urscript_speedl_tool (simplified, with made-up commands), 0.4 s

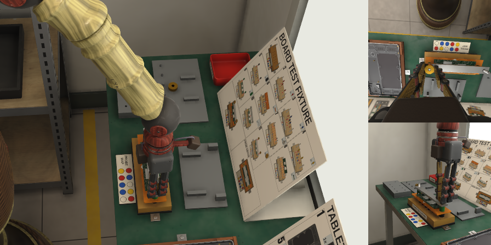R 15 1279 765, -1 100 1, -23 -1 97, 25. Camera 1386, 5 80 60, 100 -7 0

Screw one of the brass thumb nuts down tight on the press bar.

speedl(in_tool([0.000, 0.000, 0.000, 0.00, -0.01, 0.07]), a=5)
rq_move(255)
